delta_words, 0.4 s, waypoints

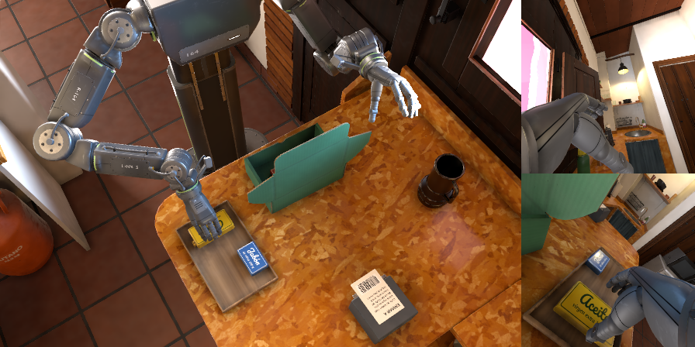R -193 1238 505, 0 100 0, 53 0 -85, 69, tips 12 -2 105, 18 80 105, 3 80 105, -11 80 102, -23 81 89. L 234 910 611, 0 44 -90, -57 73 36, 81, tips 13 10 103, 18 -89 104, 3 -90 105, -11 -90 102, -24 -88 86. Base. Camera 1307, -4 89 46, 100 5 0

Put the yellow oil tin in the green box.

R right 1 down 26 away 3 cw 1 close 2t500502500i500499500m500499500r500499500l500500501 L right 0
